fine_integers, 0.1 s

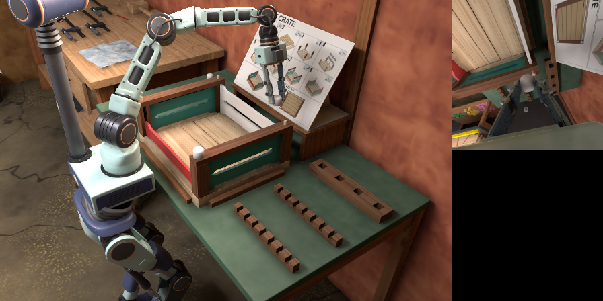R 570 -170 306, -2 -33 -94, 100 -6 0, 34. Base. Camera -309 -1140 1001, 46 67 -58, 83 -56 0
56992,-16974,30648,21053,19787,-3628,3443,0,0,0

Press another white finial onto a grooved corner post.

58410,-19745,27679,20524,20107,-3417,19,-4,2,1
